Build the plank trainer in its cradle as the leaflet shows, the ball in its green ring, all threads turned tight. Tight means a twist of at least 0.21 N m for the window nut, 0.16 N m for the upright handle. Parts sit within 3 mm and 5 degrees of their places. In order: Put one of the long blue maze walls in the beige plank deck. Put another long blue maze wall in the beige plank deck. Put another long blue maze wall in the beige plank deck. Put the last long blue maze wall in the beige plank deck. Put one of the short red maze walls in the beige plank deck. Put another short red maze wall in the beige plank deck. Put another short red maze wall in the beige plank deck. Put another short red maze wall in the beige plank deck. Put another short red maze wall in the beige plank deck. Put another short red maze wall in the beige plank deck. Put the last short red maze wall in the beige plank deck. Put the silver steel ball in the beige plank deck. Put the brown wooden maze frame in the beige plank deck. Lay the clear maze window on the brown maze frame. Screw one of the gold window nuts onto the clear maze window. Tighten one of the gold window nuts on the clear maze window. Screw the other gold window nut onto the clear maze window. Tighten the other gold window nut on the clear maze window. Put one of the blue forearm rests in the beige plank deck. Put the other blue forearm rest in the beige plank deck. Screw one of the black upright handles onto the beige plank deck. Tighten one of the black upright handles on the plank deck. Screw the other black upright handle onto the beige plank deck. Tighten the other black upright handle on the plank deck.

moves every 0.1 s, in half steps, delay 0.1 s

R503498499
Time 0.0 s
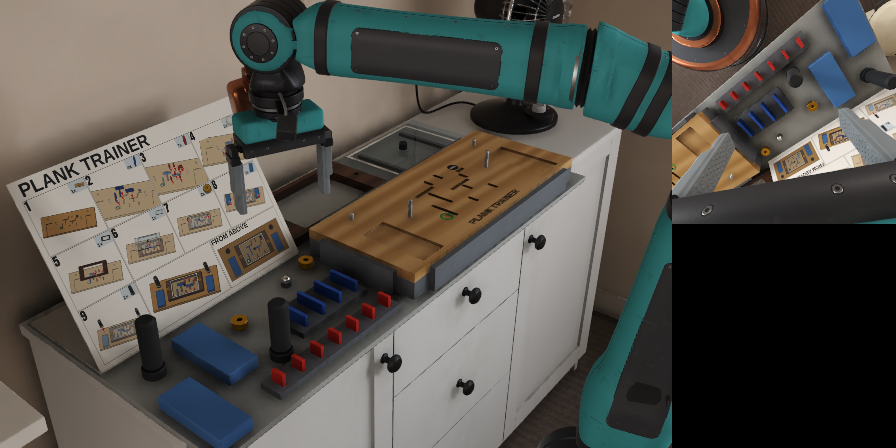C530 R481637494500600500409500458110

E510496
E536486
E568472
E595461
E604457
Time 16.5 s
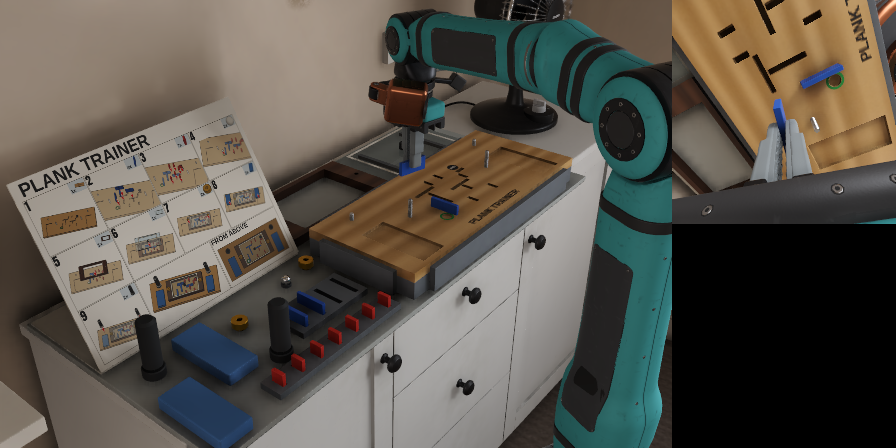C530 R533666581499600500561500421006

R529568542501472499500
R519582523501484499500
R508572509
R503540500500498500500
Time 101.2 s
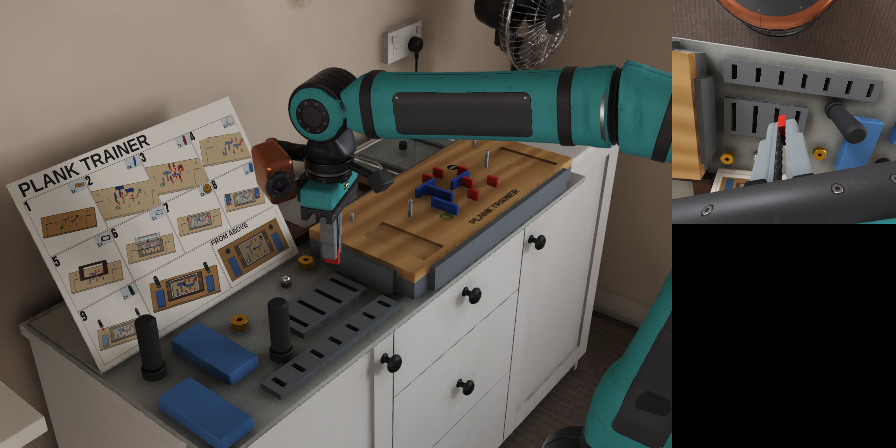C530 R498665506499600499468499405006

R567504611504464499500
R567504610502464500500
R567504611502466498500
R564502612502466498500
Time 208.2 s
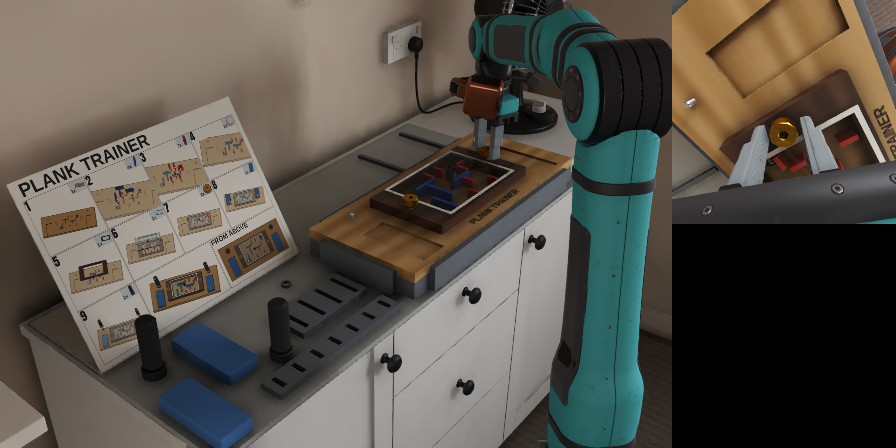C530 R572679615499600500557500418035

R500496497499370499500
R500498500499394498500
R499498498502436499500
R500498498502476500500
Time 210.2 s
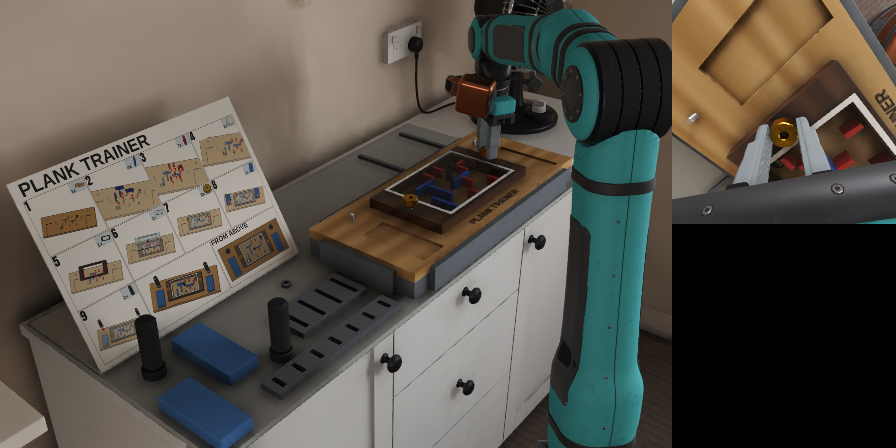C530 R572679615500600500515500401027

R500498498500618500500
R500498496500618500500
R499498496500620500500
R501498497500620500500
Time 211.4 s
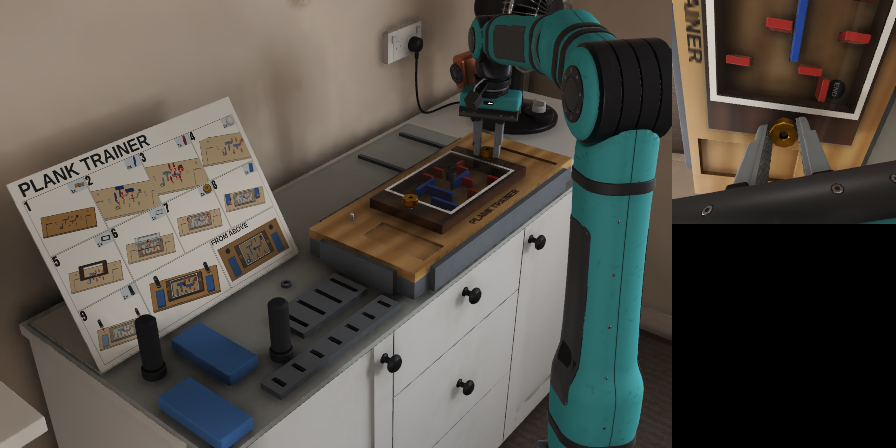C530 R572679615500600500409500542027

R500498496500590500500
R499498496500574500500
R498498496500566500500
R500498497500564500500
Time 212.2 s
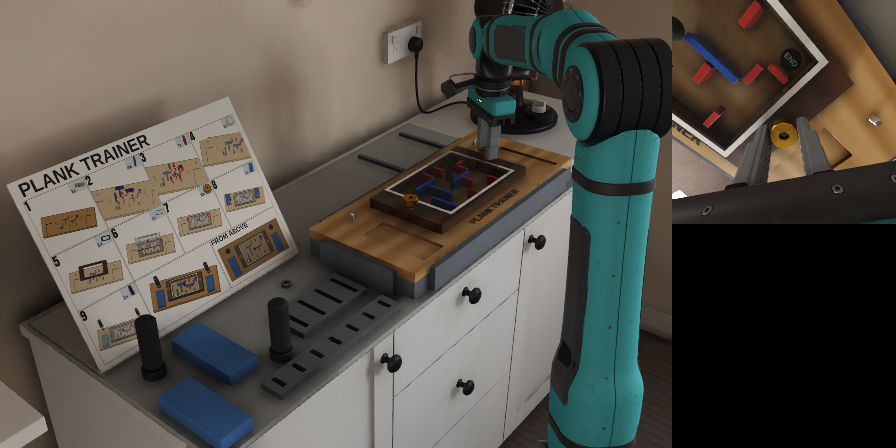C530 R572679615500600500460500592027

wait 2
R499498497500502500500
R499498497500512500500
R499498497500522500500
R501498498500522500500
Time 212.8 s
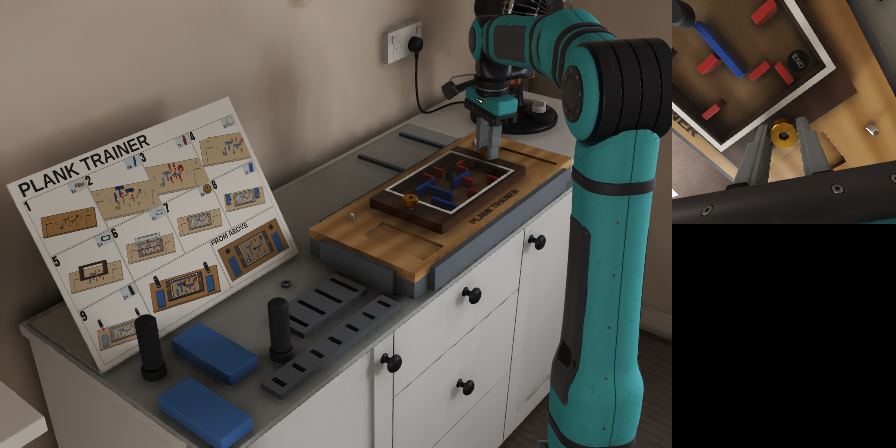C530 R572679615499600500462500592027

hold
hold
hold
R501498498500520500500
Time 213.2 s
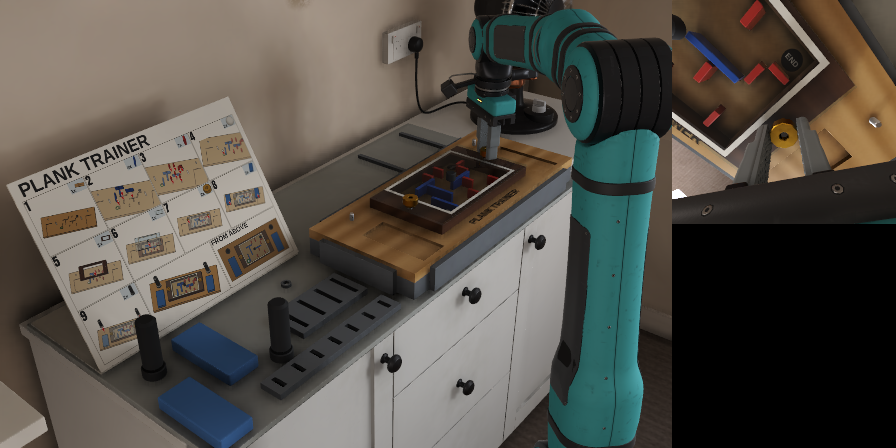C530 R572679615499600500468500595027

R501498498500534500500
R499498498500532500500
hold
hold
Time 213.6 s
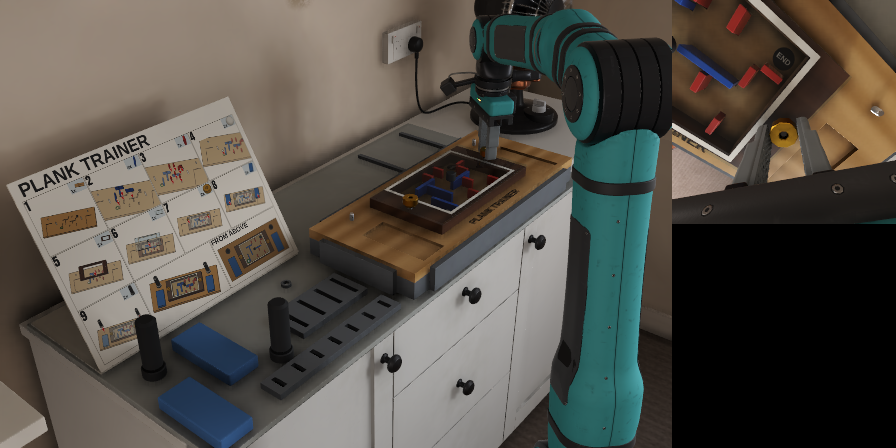C530 R572679615499600500483500599027

hold
R500496498500532500500
R500498498500558500500
R500498498500554500500
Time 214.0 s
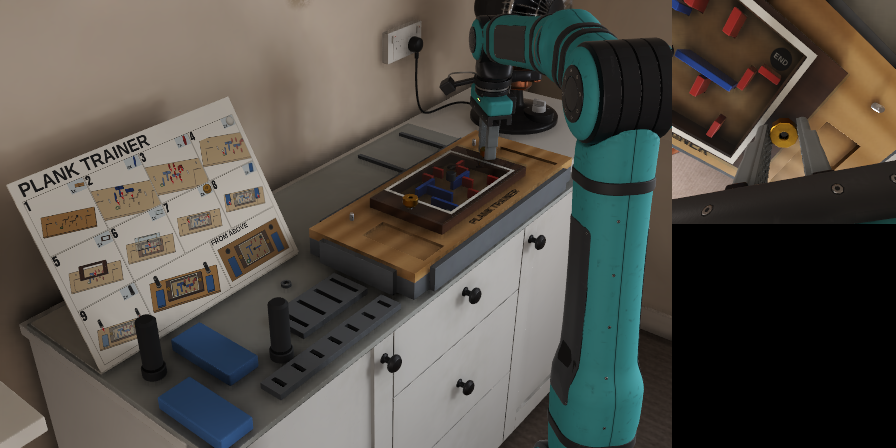C530 R572679615499600500488500599027

hold
hold
R498498498500502500500
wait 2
R498498498500516500500
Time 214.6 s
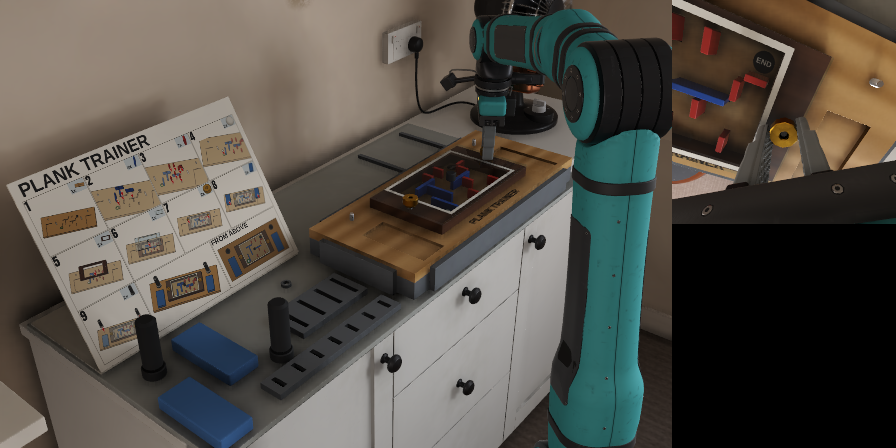C530 R572679615499600500511500599026

R498498498500530500500
R500498498500528500500
hold
hold
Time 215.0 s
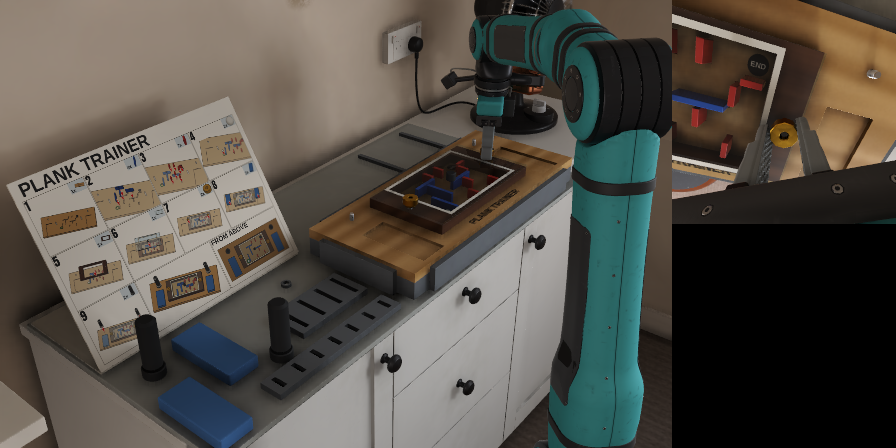C530 R572679615499600500523500597027

hold
R499498498500502500510
R499498498500502500509
hold
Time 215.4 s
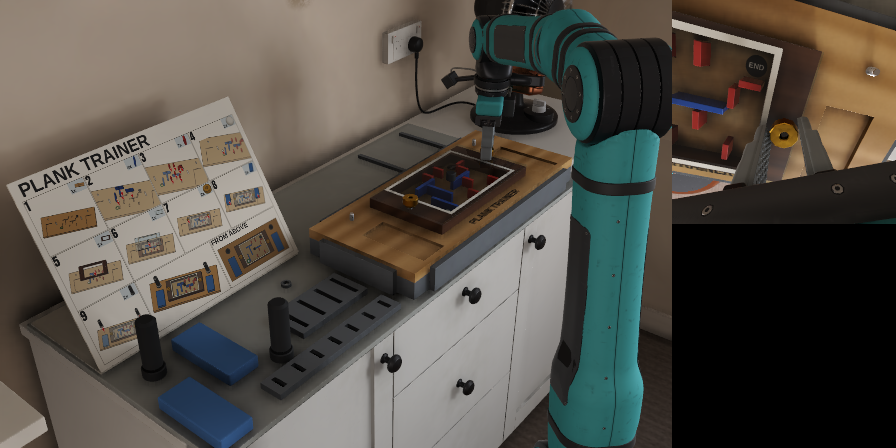C530 R572679615499600500524500597036

R499496498
R499480496
R496452495
R484436480502490499500
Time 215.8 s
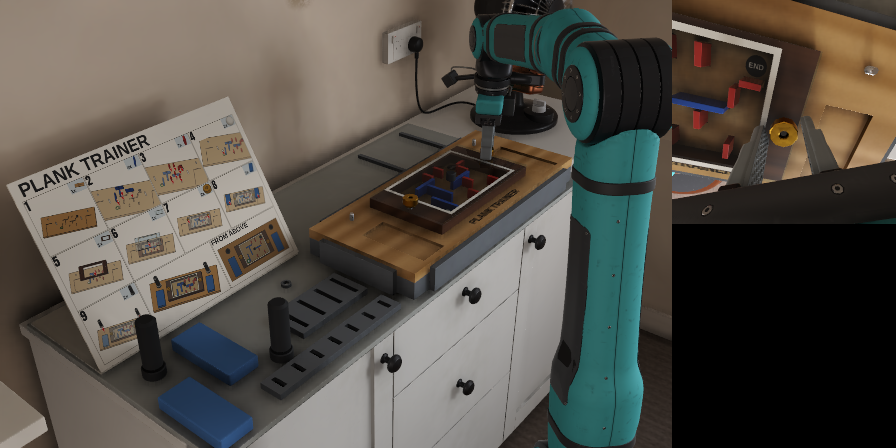C530 R572678615499600500525500597035

R462442457502476499500
R444464435500464500500
R433484425500458500500
R431498422500456500500
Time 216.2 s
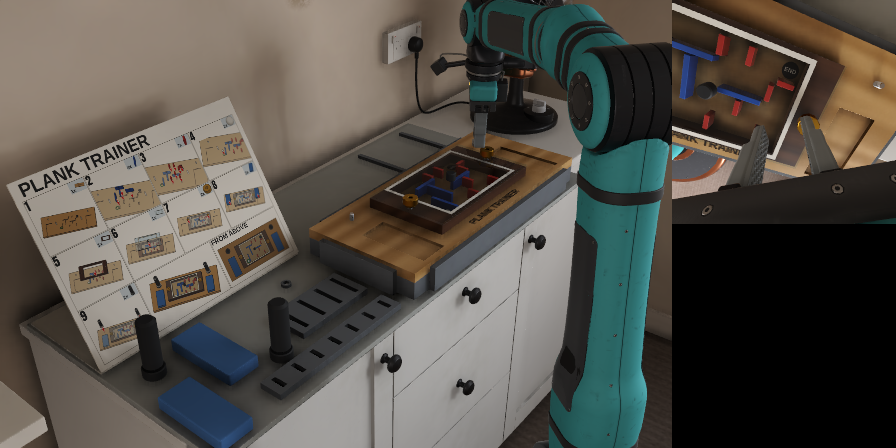C530 R564669606500600500507500600035

R431504421500454500500
R432504422500454500539
R432506422498456500500
R432504421500456500500
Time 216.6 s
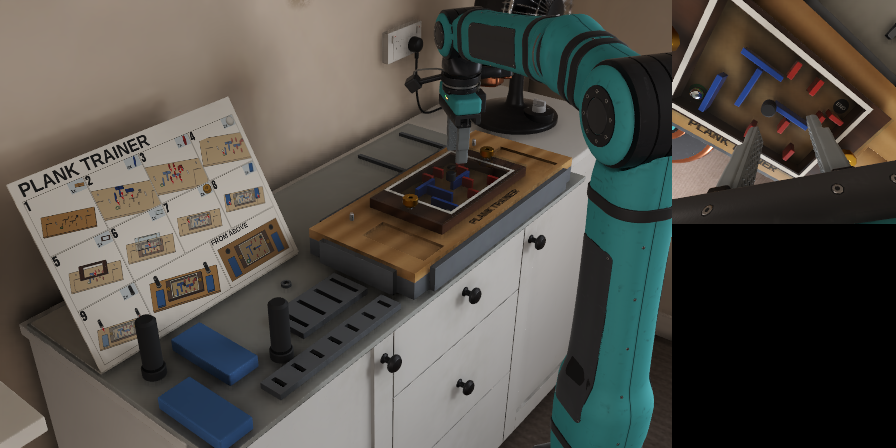C530 R551670592500600500478500598069

R433506423500456502500
R433504422499454502500
R433504423499456502500
R432504421499456502500
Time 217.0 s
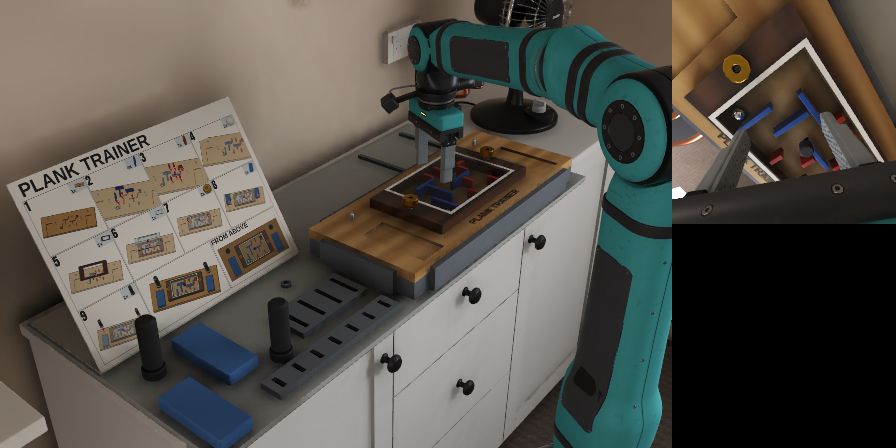C530 R541671580500600500455500589074

R432504422499456502500
R433504422499456502500
R431506422499456502500
R432506421499456501500
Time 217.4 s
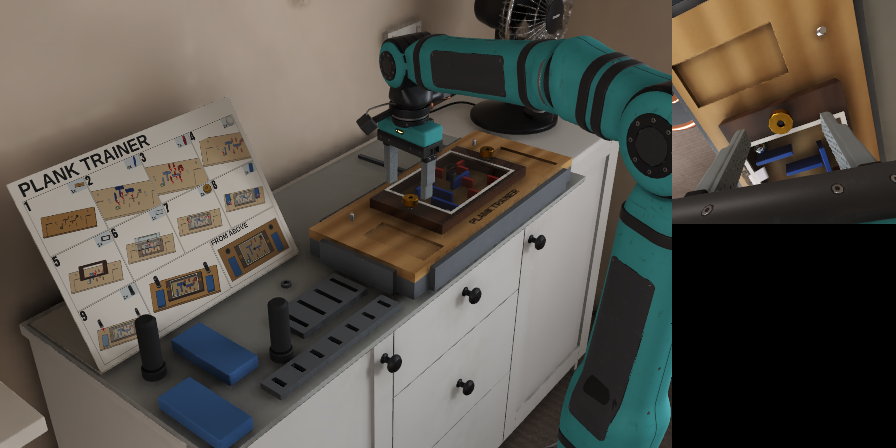C530 R528672566500600500432500573074

R431506422499454501500
R434504423498454501500
R433504422498456501500
R432504422498456501500
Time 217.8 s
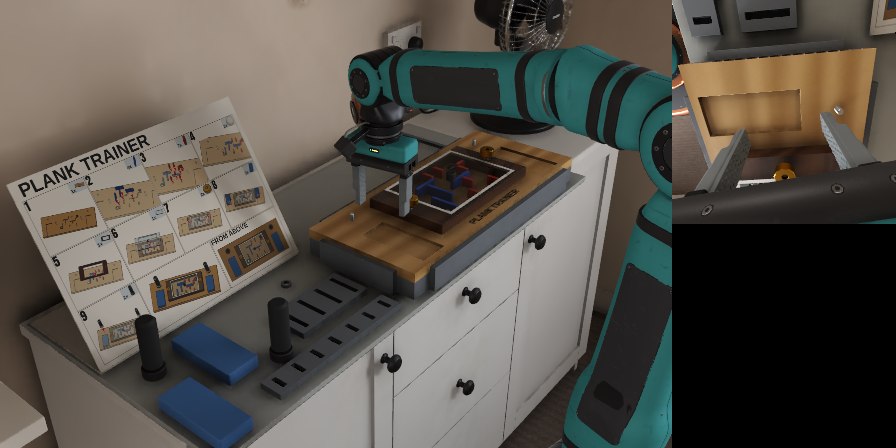C530 R514674550501600500412500548074

R431504423500456500500
R432504423500456500500
R432504424499456503500
R433504423499456502500
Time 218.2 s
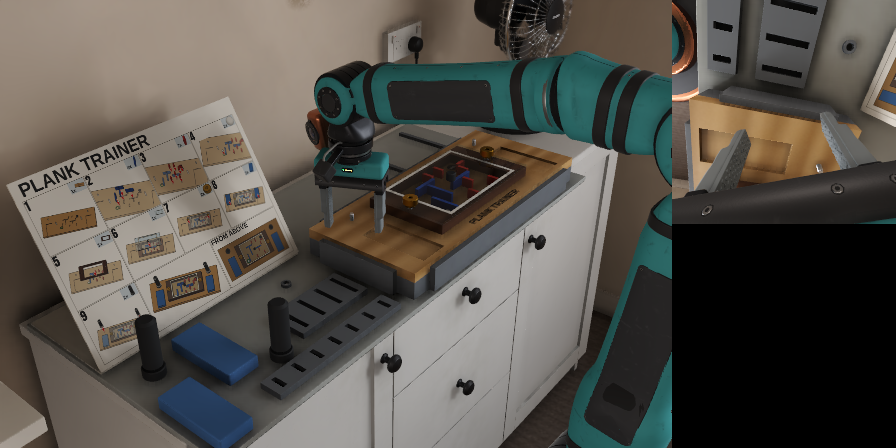C530 R503675538501600501403501525074

R432506424498456502500
R433506423498456500500
R431506422498454502500
R432504422498454502500
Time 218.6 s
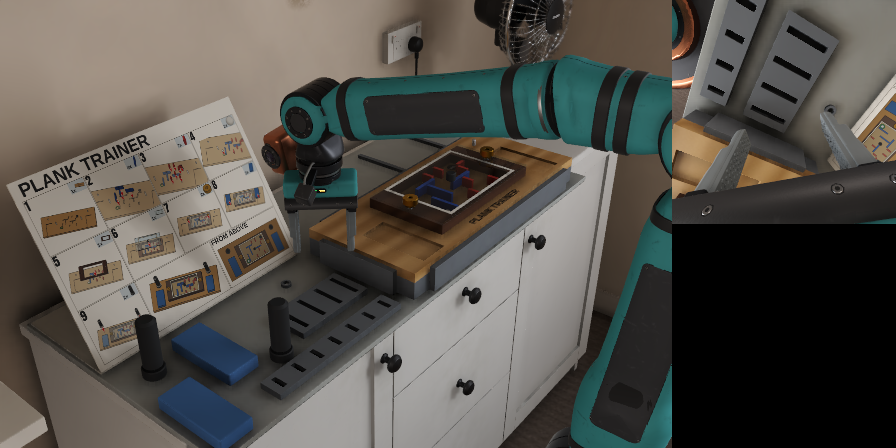C530 R491676524501600501400501497074

R431504423498456502500
R432504424498456502500
R431506424500456502500
R432504421499456502500
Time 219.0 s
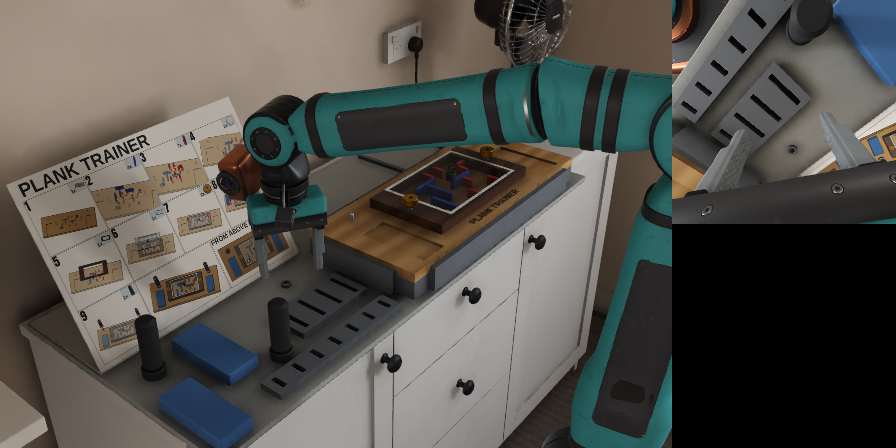C530 R477678509501600501406501466074

R431504422499456502500
R431504422497456501500
R433506424497456501500
R434512425497456501500
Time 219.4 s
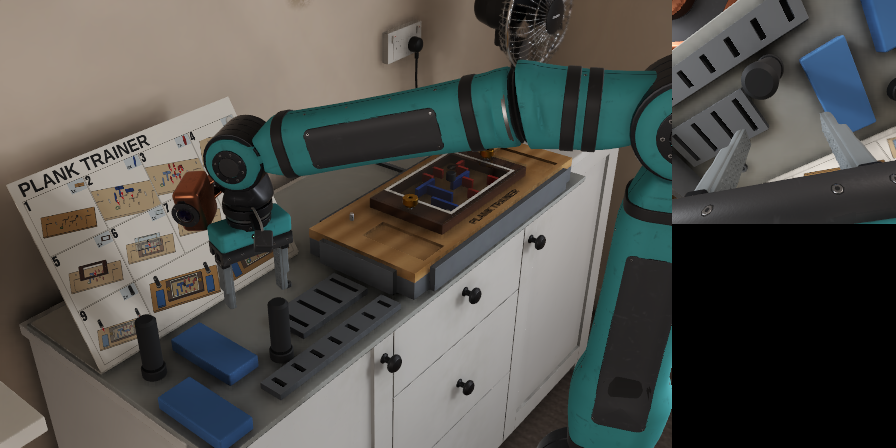C530 R466679497501600501417501444074

R436526428499458502500
R448540443499466502500
R470552465499480501500
R488548487
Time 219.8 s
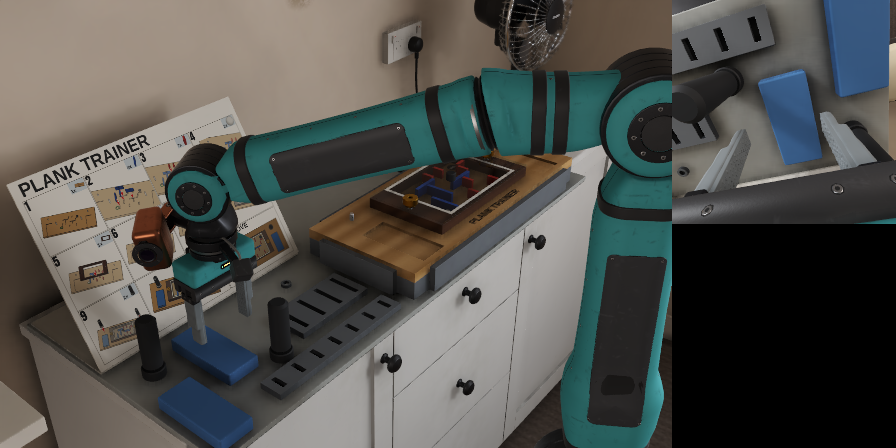C530 R455686484501600501434501425074

hold
hold
R502498499500500500500
hold
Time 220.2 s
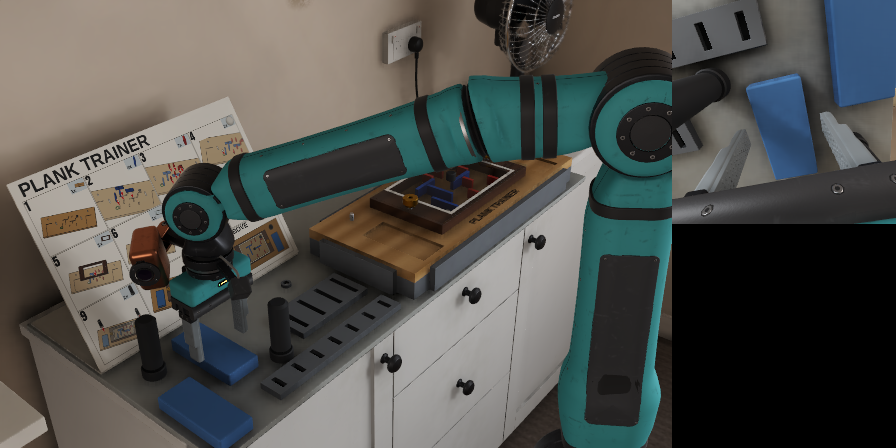C530 R455690484500600500434500424074

hold
hold
R503496500
R504496502
hold
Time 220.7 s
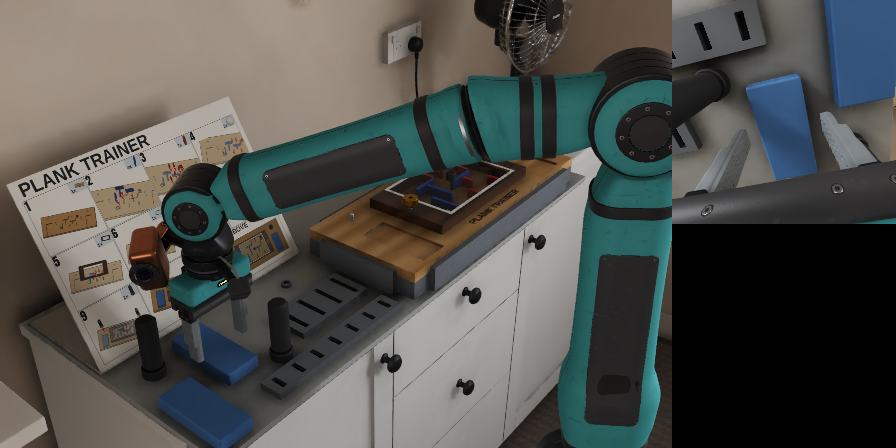C530 R455690484501600500435501424074

hold
hold
R501512501
R500526503
R500536503
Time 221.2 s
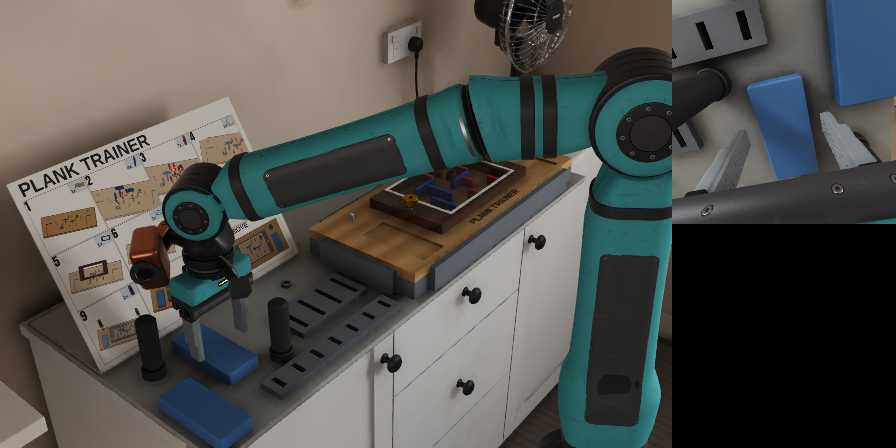C530 R455690484500600500435501424074

R501534501
R503522500
hold
hold
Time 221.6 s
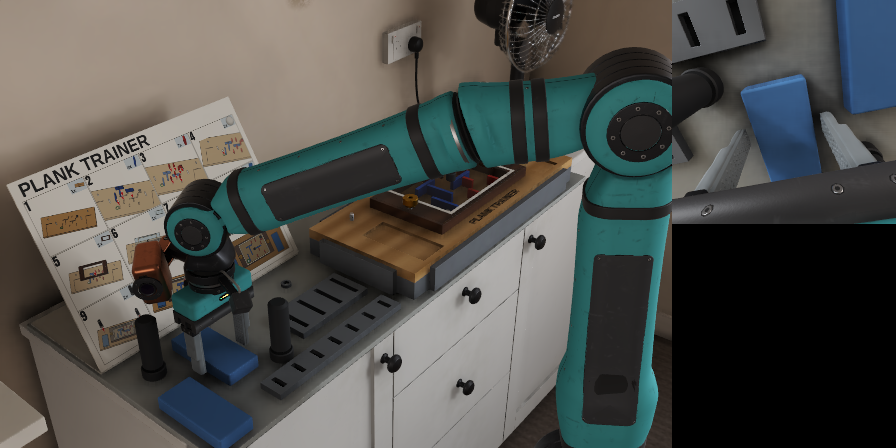C530 R455697485501600500435501424074

R503496500499500501460
R501496499499500501460
R501498499500500500460
R501498499500500500490
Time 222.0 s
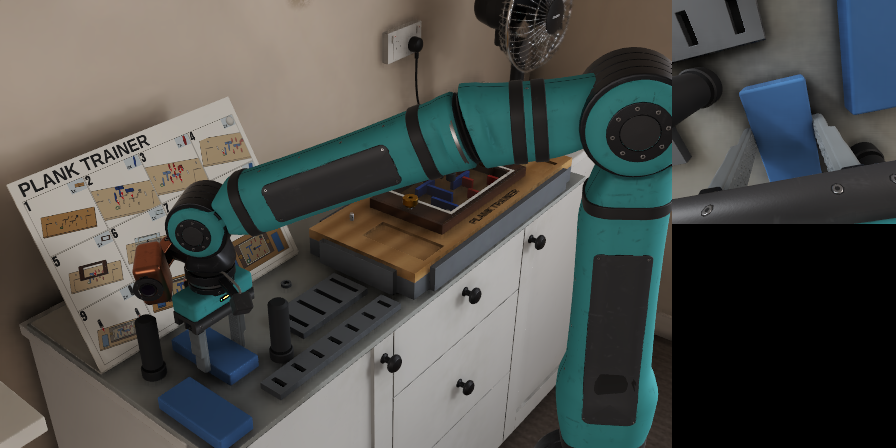C530 R455696485500600500435500424057

R503494500500500500490
R503470500500500500490
R501440499
R501406499
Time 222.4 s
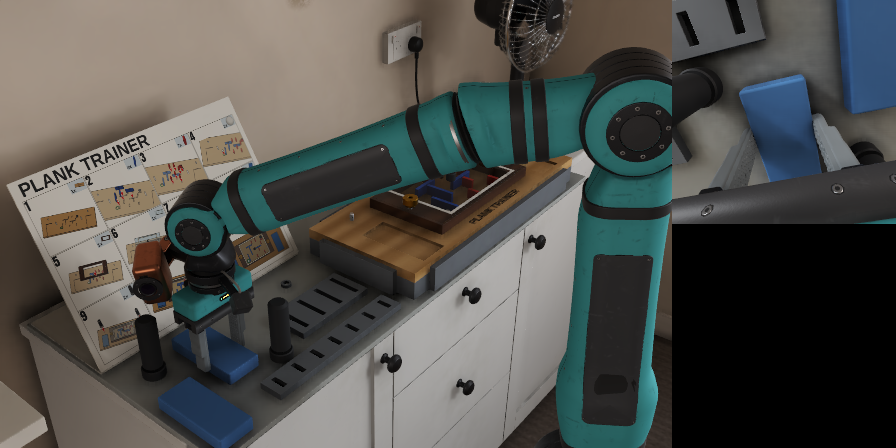C530 R455695485501600500435500424057

R507386502
R522380515
R542392532
R568422552
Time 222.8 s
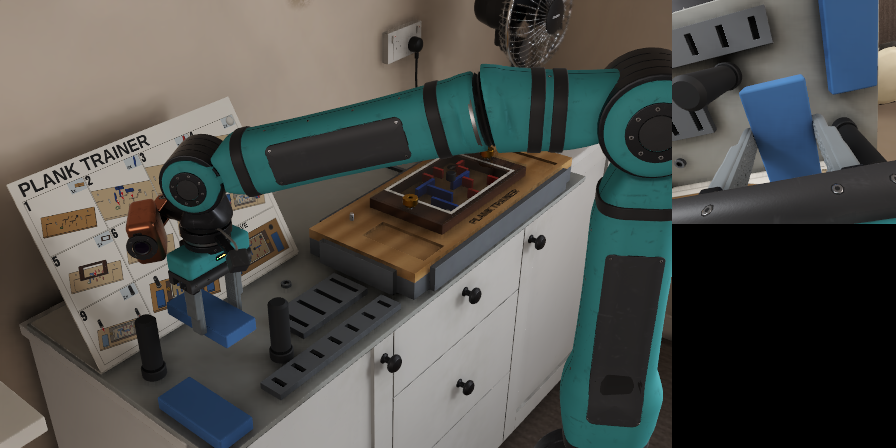C530 R456675486500600500435500424057

R587456567
R598482575
R601496578
R603500579
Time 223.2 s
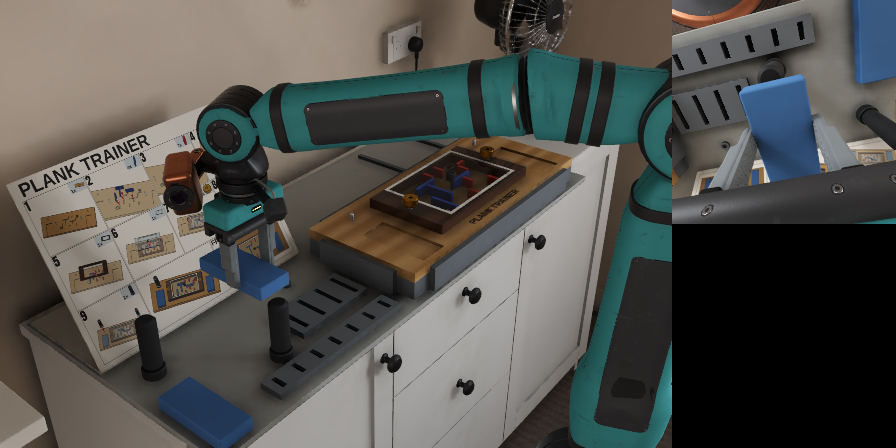C530 R469667497500600499434500424057

R602502580
R603502582
R603502582
R602502580
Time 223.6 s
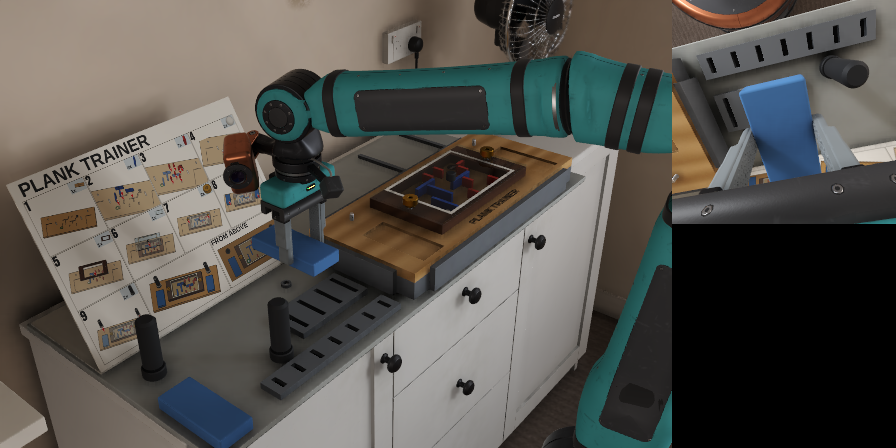C530 R487667511500600499434499424057

R602502580
R603502580
R603502579
R602504580
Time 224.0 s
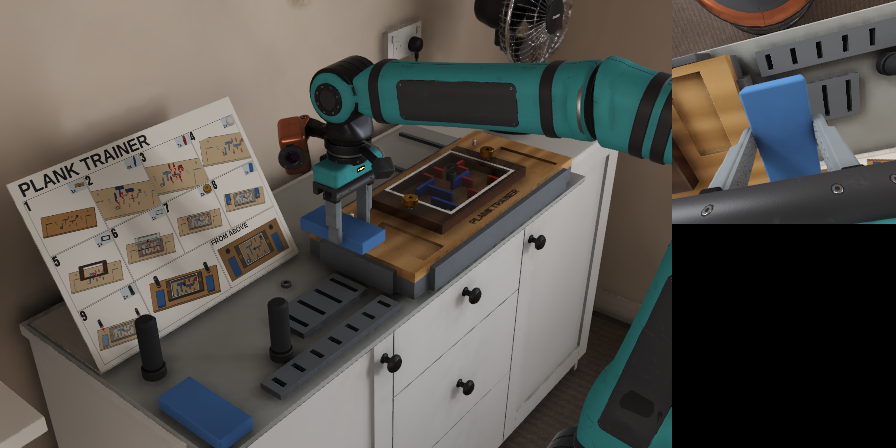C530 R508668528500600499434499424057

R601508579
R591530571
R575554559
R546570536
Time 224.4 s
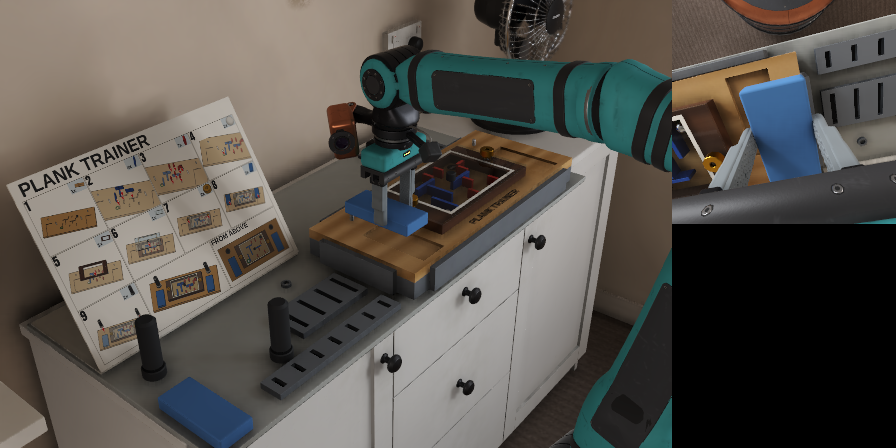C530 R523670540500600499434499424057

R523568517
R507544502
R501520499
hold
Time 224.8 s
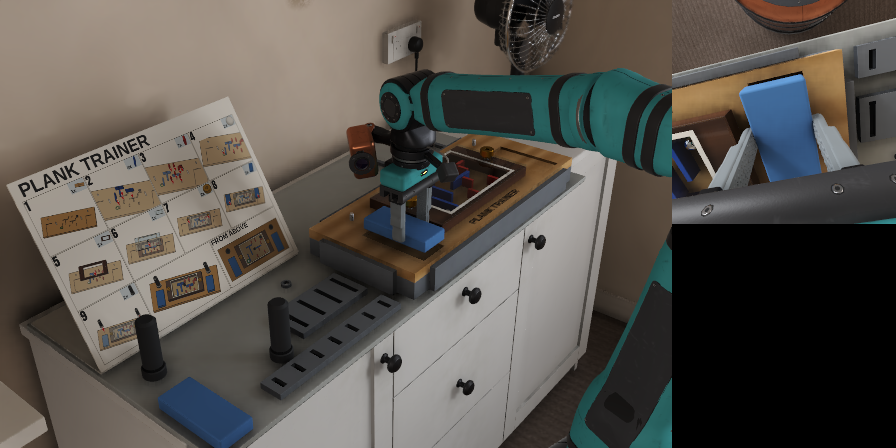C530 R529681545501600500434500424057

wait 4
R499498499
hold
hold
hold
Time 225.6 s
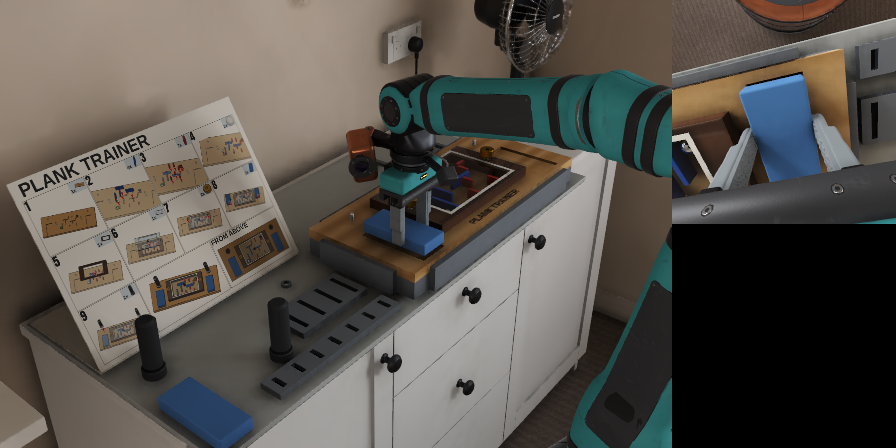C530 R529682545501600500434500424057

R501500499
R501504499
R501508499
R500510500
R499510499
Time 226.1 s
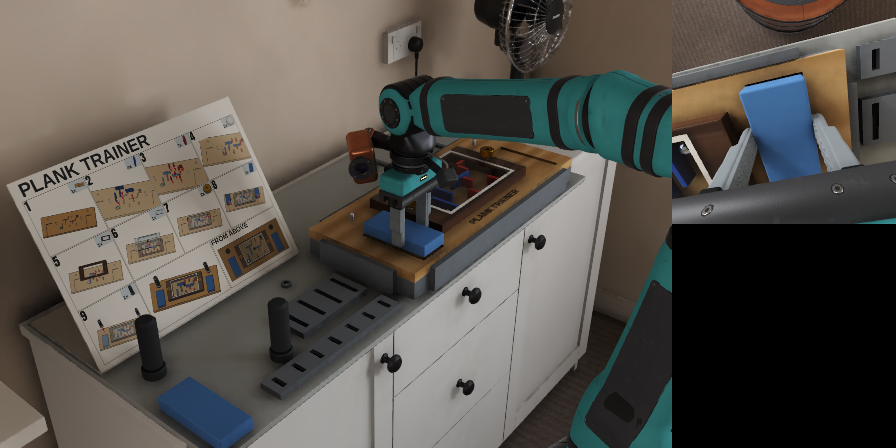C530 R529683545501600500435500424057

R500510497
R500510497
R501508499
hold
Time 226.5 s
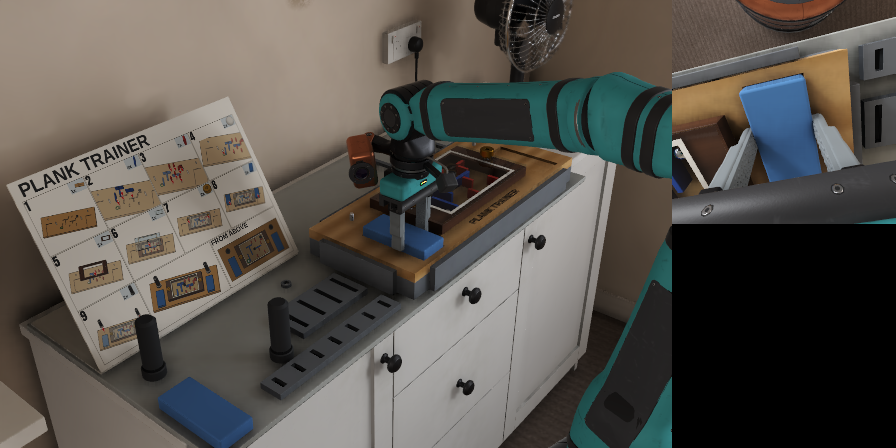C530 R529685545500600500434500424057

R501502499499500501500
hold
hold
hold
